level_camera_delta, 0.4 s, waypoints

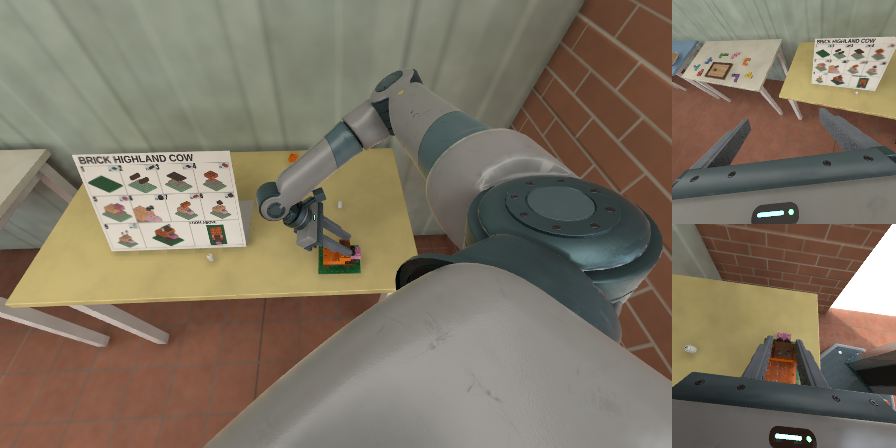R 30 684 408, 66 75 2, 2 0 -100, 40. L -569 185 -45, -44 73 52, 86 18 47, 128. Base. Head -43 55. Camera 779, 0 82 57, 100 0 0

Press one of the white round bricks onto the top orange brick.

R500487500 L500500500500500500500 B500500500 E501500
